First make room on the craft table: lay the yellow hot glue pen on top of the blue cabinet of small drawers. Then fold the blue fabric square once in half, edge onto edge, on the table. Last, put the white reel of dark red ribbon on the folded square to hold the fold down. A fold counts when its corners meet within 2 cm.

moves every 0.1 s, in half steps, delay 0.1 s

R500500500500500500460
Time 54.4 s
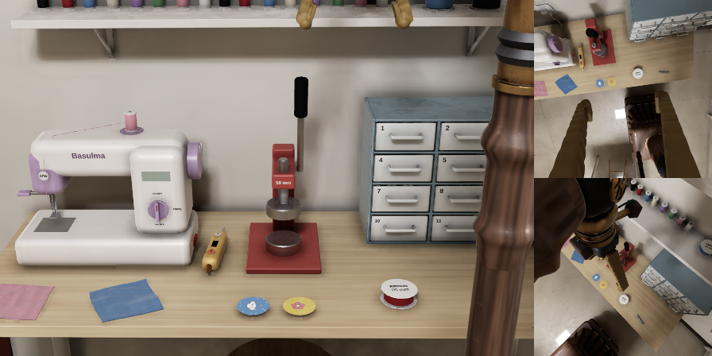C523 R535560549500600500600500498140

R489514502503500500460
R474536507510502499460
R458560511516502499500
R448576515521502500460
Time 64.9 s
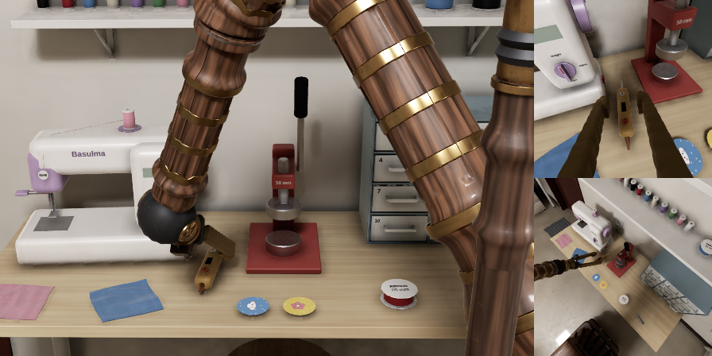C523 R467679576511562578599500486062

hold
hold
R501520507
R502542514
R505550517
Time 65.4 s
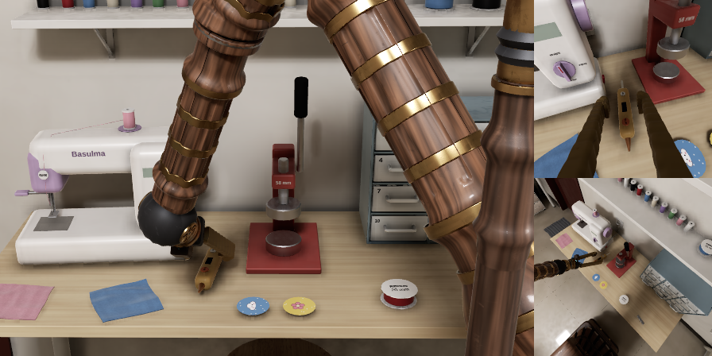C523 R467682578511562578599500486062

R504544516
R502526509
hold
hold
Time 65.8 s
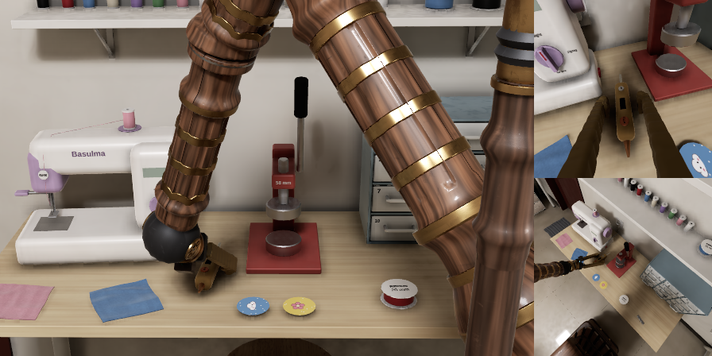C523 R468690580511561578599500486062

R500498500
R500498500500500500463
hold
R500500500
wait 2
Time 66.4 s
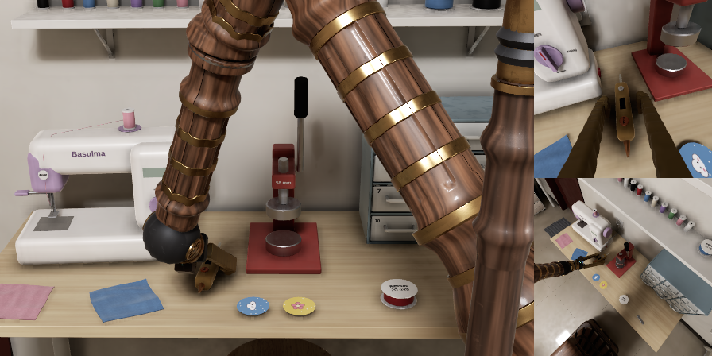C523 R468690580511561578599500486052

hold
hold
hold
hold
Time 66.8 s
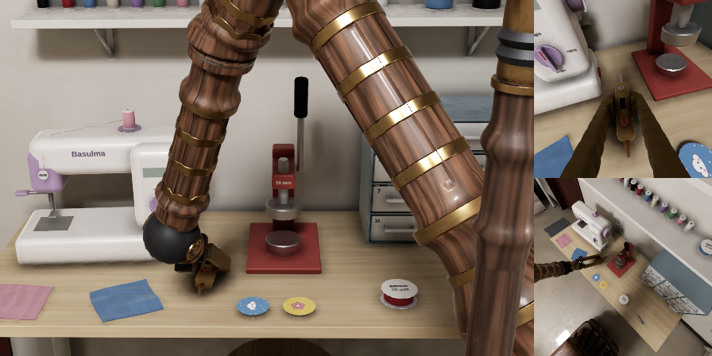C523 R468690580511561578599500486033

hold
R500498500500500500490
hold
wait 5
R506472495
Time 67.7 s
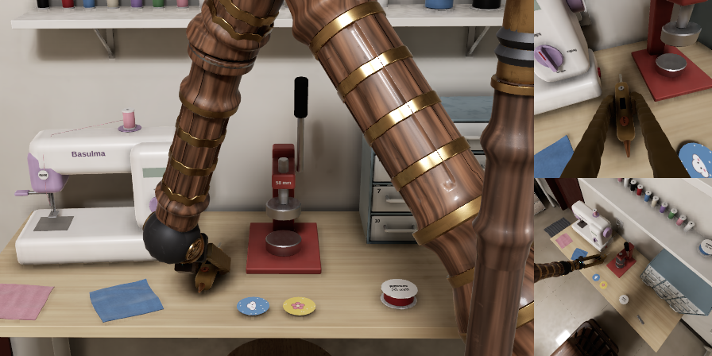C523 R468689580511561578599500486033

R510440488
R519416480
R528402472
R539400462500504500500
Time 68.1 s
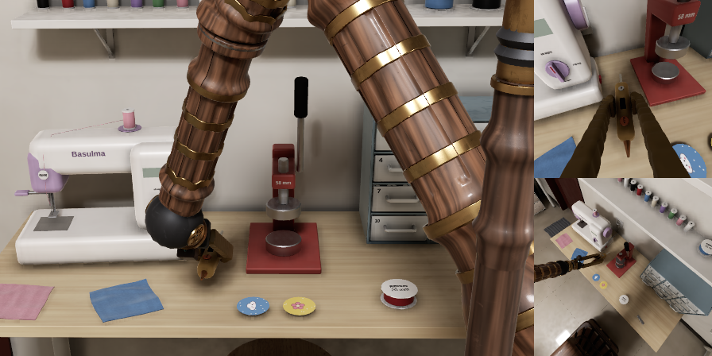C523 R471676577510561578599500487033

R544406457
R551414449499506499500
R555420445499506499500
R559428440499508499500
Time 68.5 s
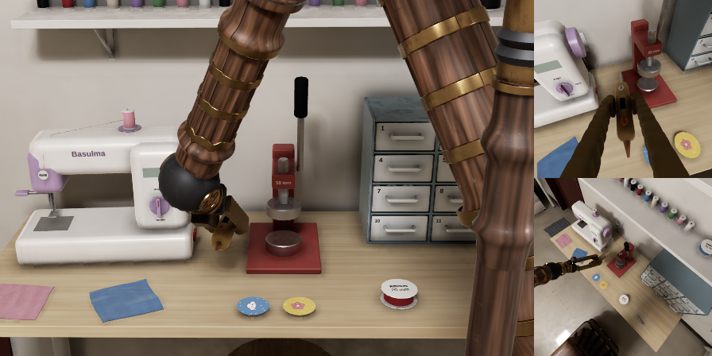C523 R481656567512562578599500484033

R565432438500508500500
R567434437500508500500
R568434438499508499500
R572434445499510499500
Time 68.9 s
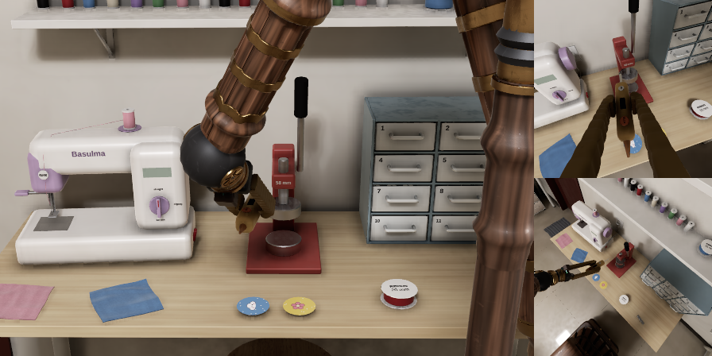C523 R495641554515561577598501480033

R577432454499512499500
R584432470500514497500
R590434489500516497500
R591440511500518500500
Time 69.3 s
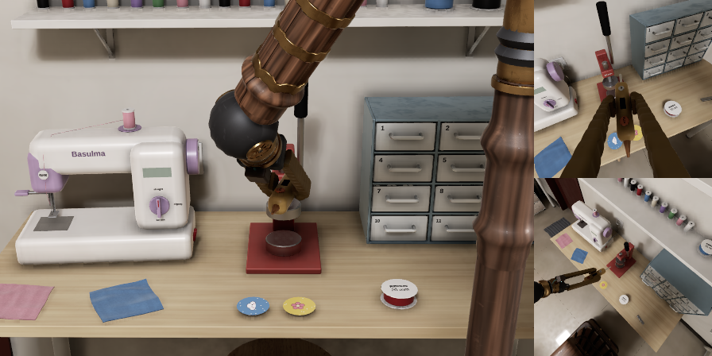C523 R512627545522562576596500472033

R592446530500518500500
R588454549500520497500
R585460563502520496500
R580468576503520497500
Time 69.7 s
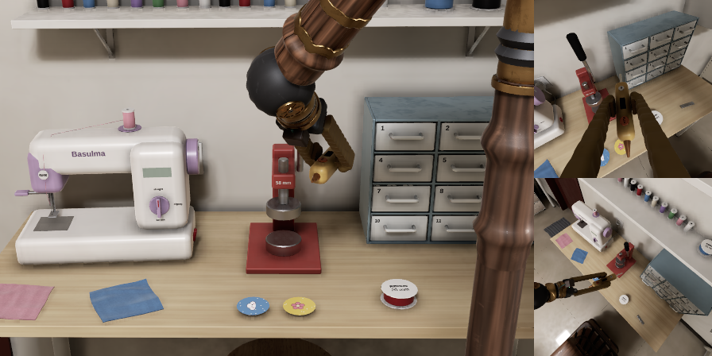C523 R532616553531563572592500460033

R575472583503518497500
R571478587501518499500
R568480590501518499500
R566482594503518497500
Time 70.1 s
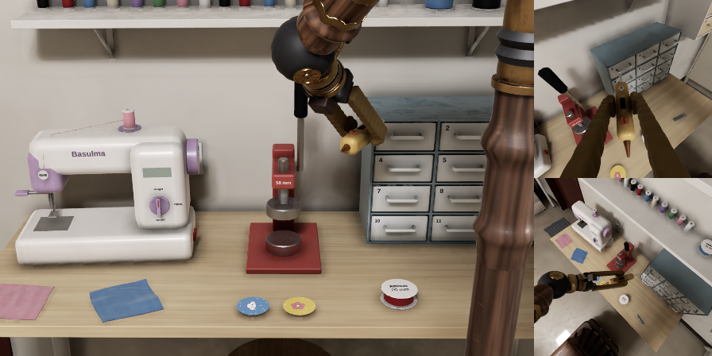C523 R548611570540563567586500449033

R566482594503516497500
R568484592503516497500
R568486592503516497500
R569490591503514497500
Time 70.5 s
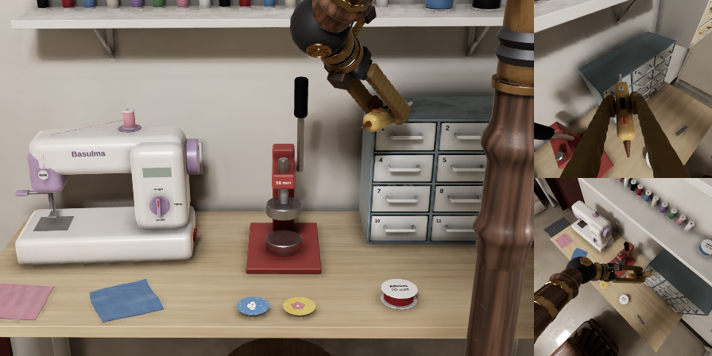C523 R562607590548563561579500439033

R571496590504510499500
R572500588503508497500
R574504587501506499500
R574510584501504499500
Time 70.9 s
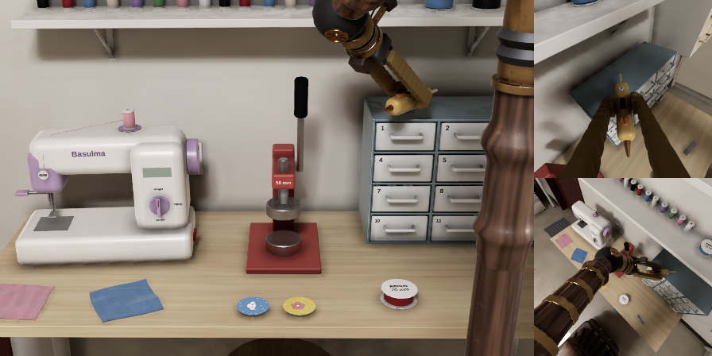C523 R577606609553563558574500433033

R570512580
R559512565
R544510549
R524506527
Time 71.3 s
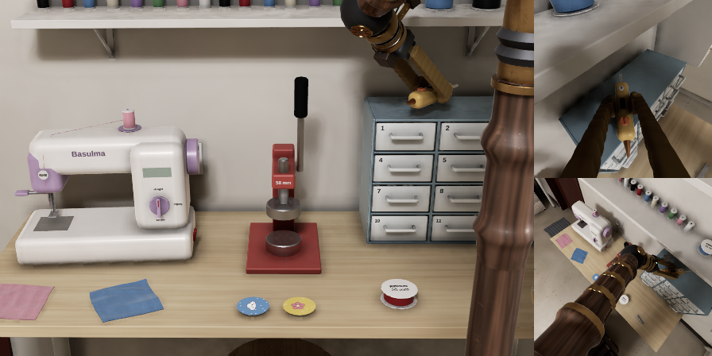C523 R590609624553562557573500432033

hold
R501500501
hold
hold
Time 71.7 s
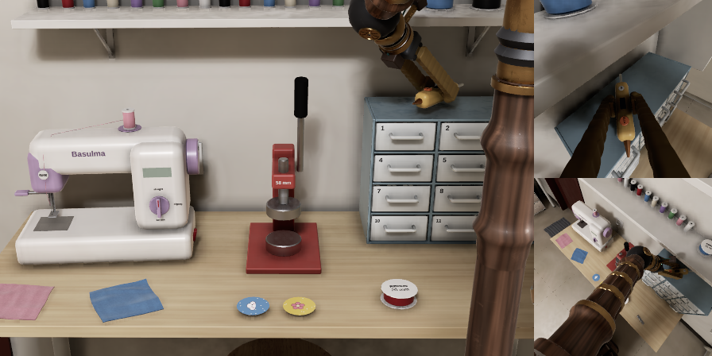C523 R592609626554562558573500432033

hold
R512508513
R523520525
R523526525
R516524518
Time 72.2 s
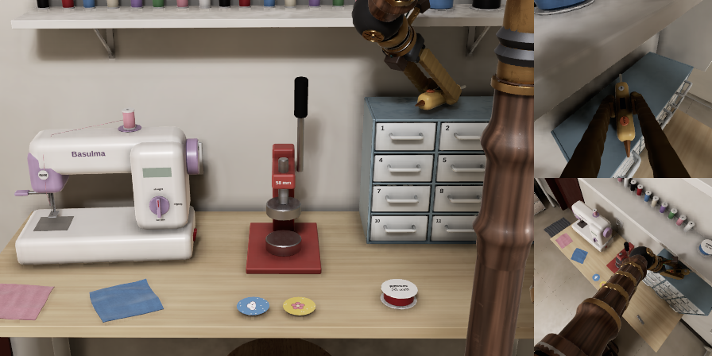C523 R596612630554562557573500432033

R511516509
R504506502
hold
hold
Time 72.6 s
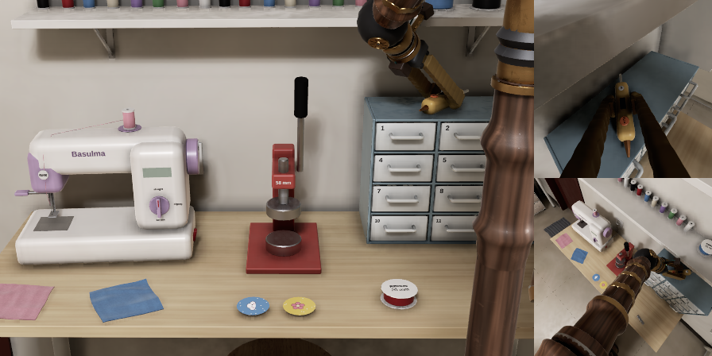C523 R597615631554561558573500432033

R500504500500500500540
R500504500500500500540
R500504500500500500540
R500504500500500500540
R500500500500500500540
hold
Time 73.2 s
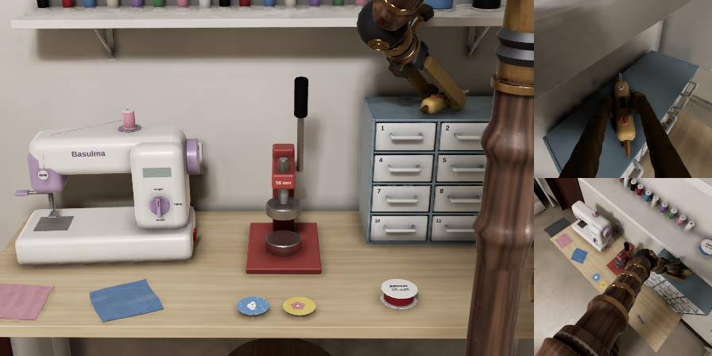C523 R597615632554562558573500432053

hold
hold
hold
hold
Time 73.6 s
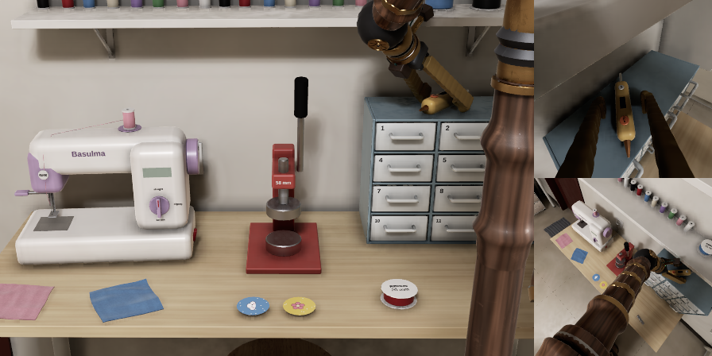C523 R597615632554562558573500432080

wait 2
R485482484500500500460
R469464466
R453446451
R443442441
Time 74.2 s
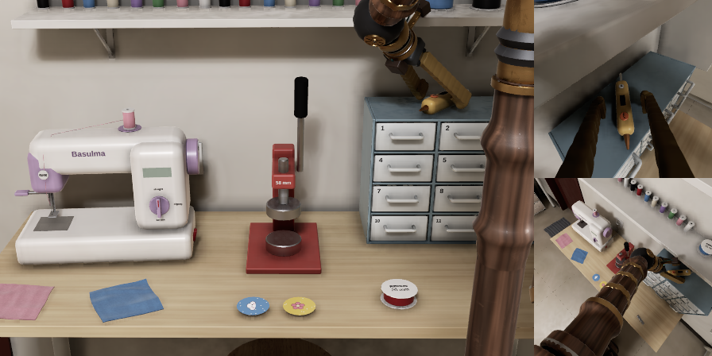C523 R593610627554561558573500432078

R435446435496494498500
R429458434493488498500
R425476436490480495500
R421494437488472492500
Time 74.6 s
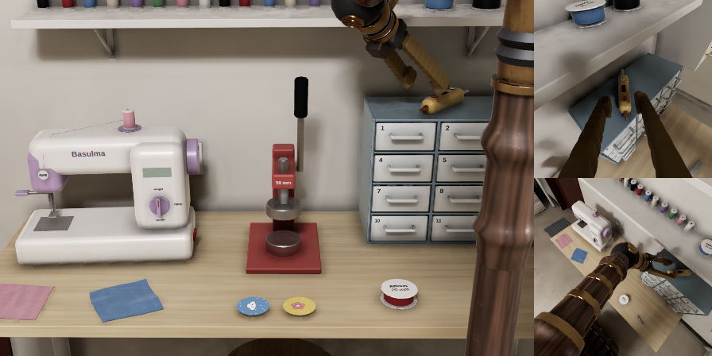C523 R578600613551562560578497437044

R425510444486468491500
R431522452485468492500
R434528454485466492500
R434528454485466492500
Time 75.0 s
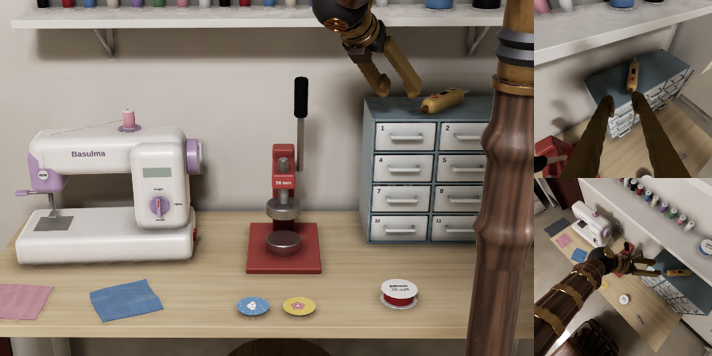C523 R562602601541564565589485457040

R436528456485466492500
R434528454485466492500
R436528453485466492500
R436528456485466492500
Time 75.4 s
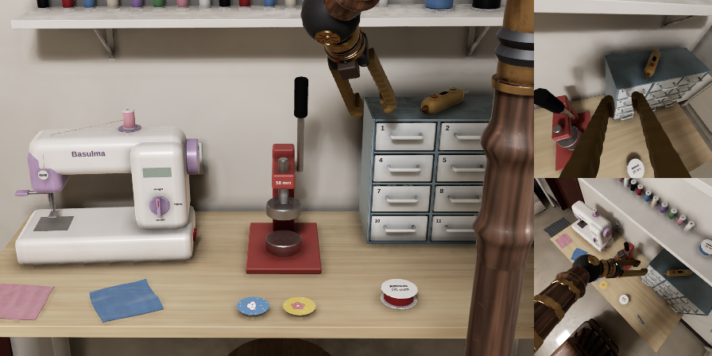C523 R548608591530568567595475483040

R436528456482466492500
R434526454483466494500
R436528453485466492500
R436528453485466492500
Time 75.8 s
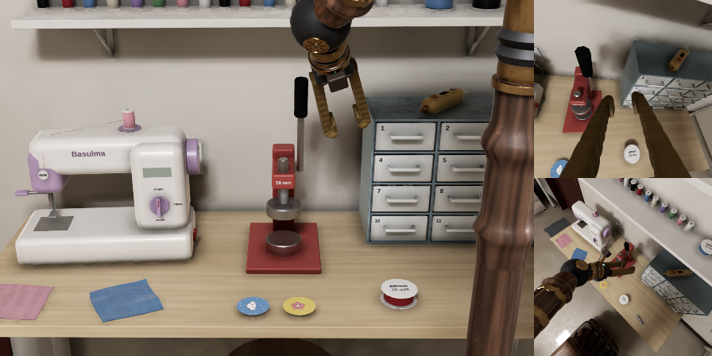C523 R534614581518574565594468510040

R434528454485466492500
R436528456485466492500
R435530459485466492500
R434532460485466492500
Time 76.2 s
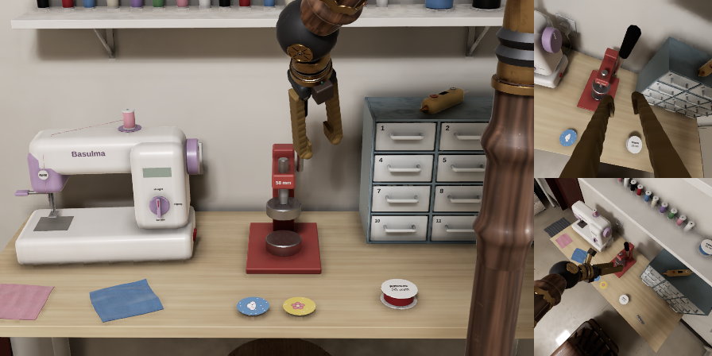C523 R520621571508579561586463537040

R435534464485466492500
R434534469485466492500
R433534471485466492500
R435536476483466491500
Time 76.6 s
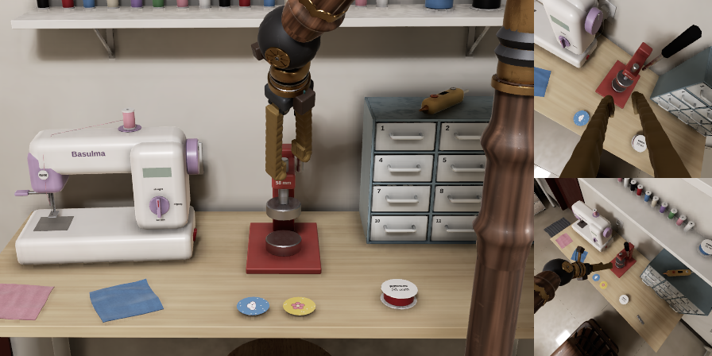C523 R505628563500585553571463560040

R433540480483466491500
R431540484485466492500
R433542486485466492500
R431542490485466492500
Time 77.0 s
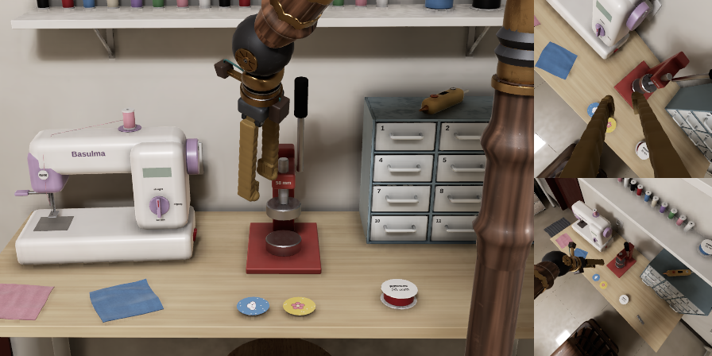C523 R491637559495590543550466579040

R432544494485466492500
R434544498486466494500
R434548498486466494500
R432548500488466492500
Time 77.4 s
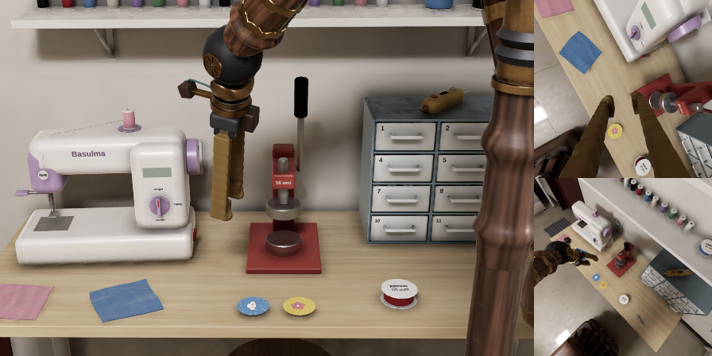C523 R476646558492595531526472592040

R432546500486466491500
R432546500486466491500
R432546500486466494500
R432546500486466494500
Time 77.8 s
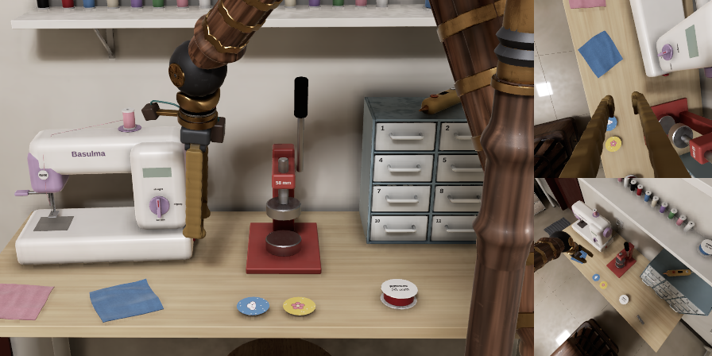C523 R461657557493598519500481598040

R433548501486466491500
R432550500486468491500
R428554498486468494500
R425560495487470495500
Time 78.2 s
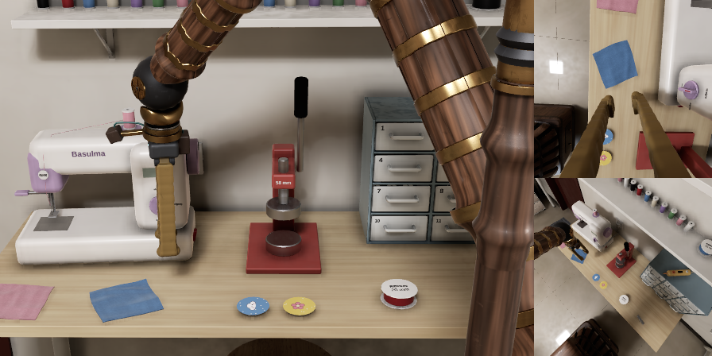C523 R446667557497600507474493596040

R427568491490476495500
R431568487494484497500
R445558488497492500500
R464544490
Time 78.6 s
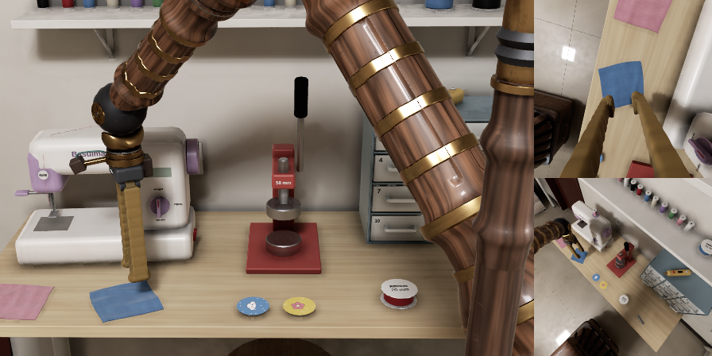C523 R430682555501600500459500591040

R482522495
R496506498
R501498499
hold
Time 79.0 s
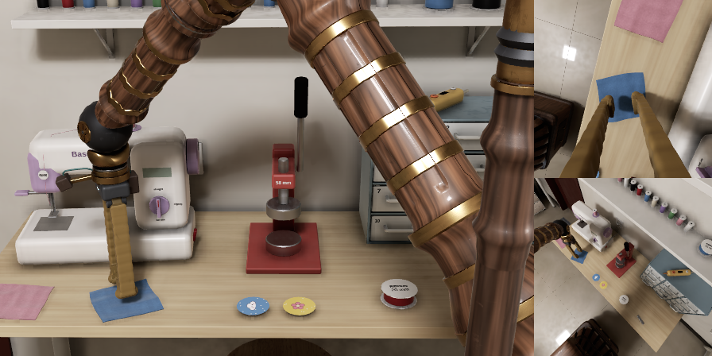C523 R427686554500600500459500591040

hold
hold
R499516499
R499534499
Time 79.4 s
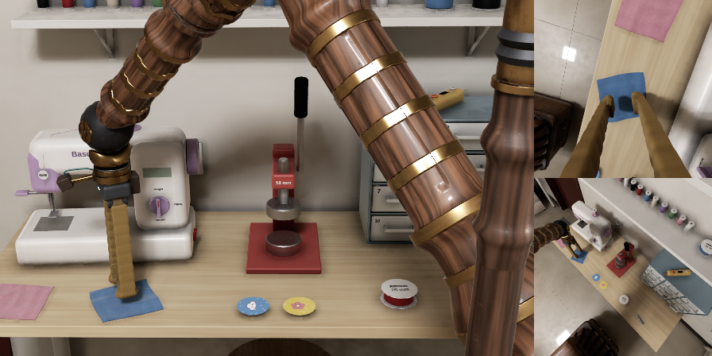C523 R427686554500600500459500591040

R500538497
R499528499
R499516499
hold
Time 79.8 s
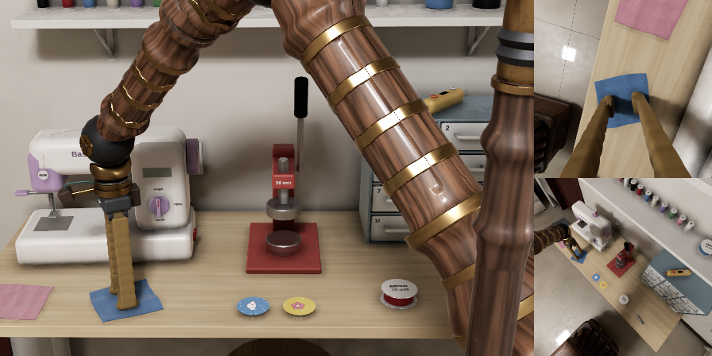C523 R427693553500600500459500591040

hold
R501506499500500500490
R500504500500500500490
R500504500500500500490
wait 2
R501504499500500500490
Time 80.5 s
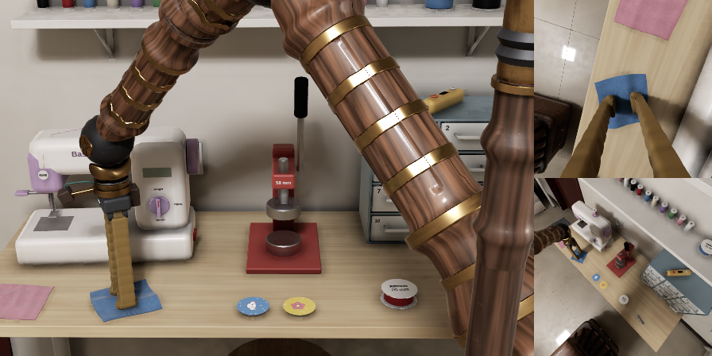C523 R427693553500600500459500591031

R501504499500500500490
R500504500500500500490
R500504500500500500490
R501504499500500500490
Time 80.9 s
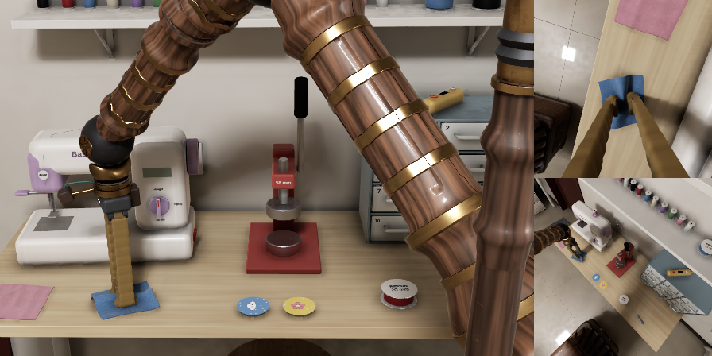C523 R427693553500600500459500591015

R501504499500500500493
R500504500500500500495
hold
hold
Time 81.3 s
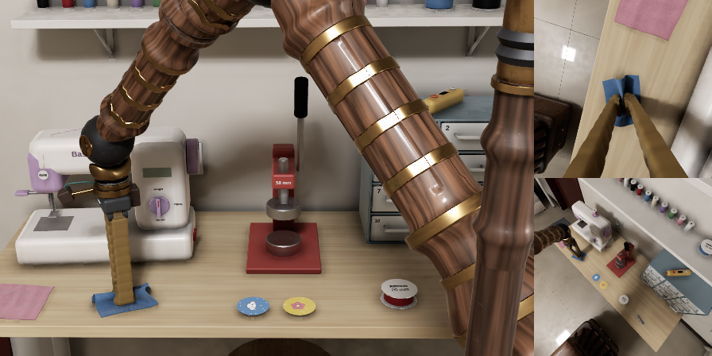C523 R427693553500600500459500591002

R501504499500500500540
R501504499500500500540
R500504500500500500540
R500504500500500500540
R501504499500500500540
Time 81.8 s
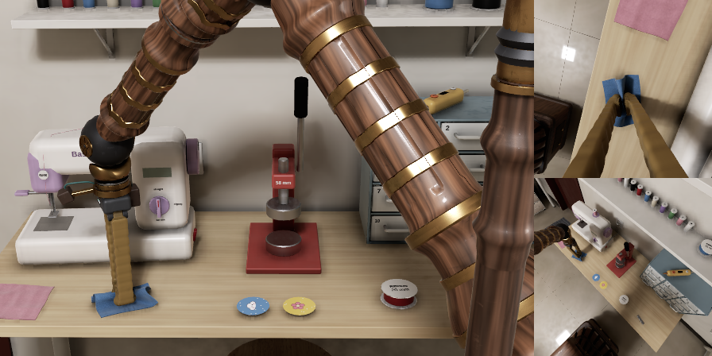C523 R427693553500600500459500591010

R501504499500500500536
hold
hold
hold
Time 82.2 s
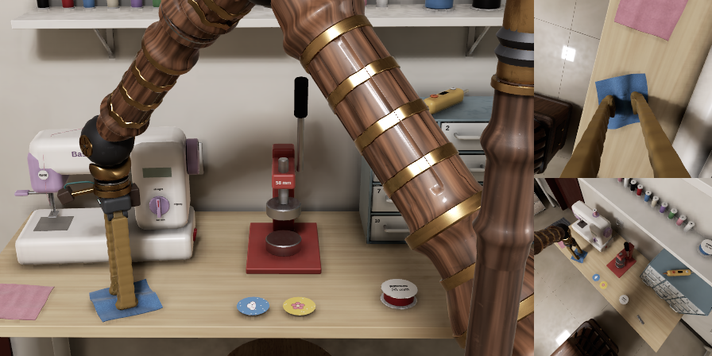C523 R427693553500600500459500591045

hold
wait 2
R511486503500500500494
R522474507
R528484510
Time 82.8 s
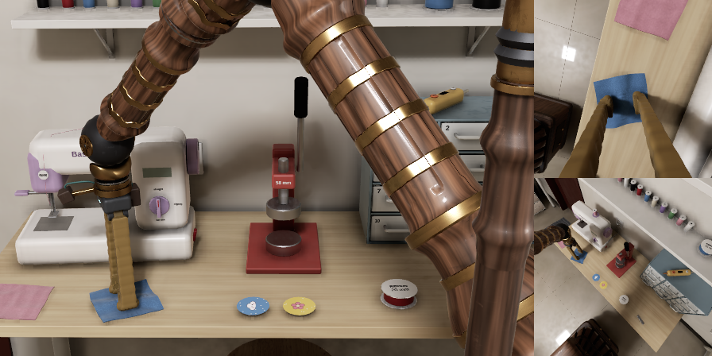C523 R428691554500600500459500591046

R525508507
R515520505
R506520503
hold
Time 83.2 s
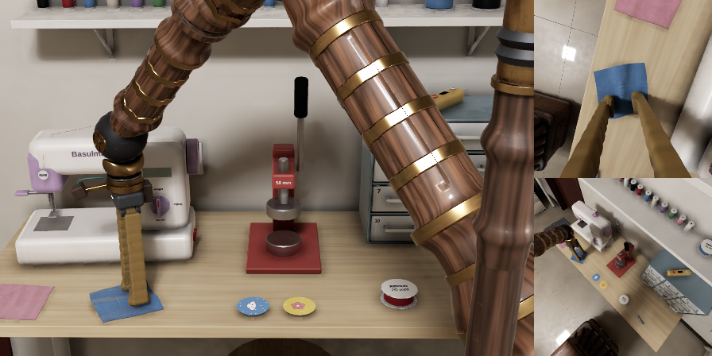C523 R432692555500600500459500591039

R500506500
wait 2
R500504500500500500490
R500504500500500500490
R500504500500500500490
hold
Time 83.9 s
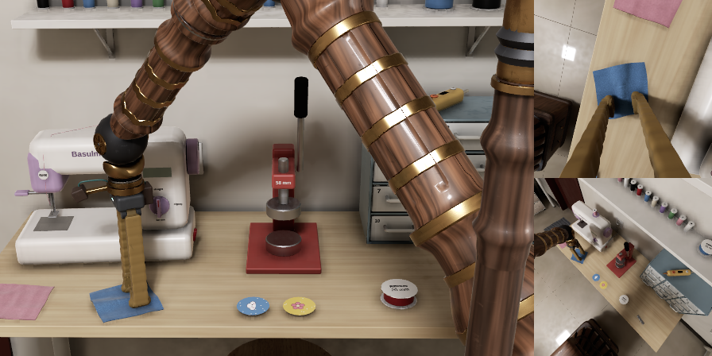C523 R432693555500600500459500591038

R500504500500500500490
R500504500500500500490
R500504500500500500490
R500504500500500500490
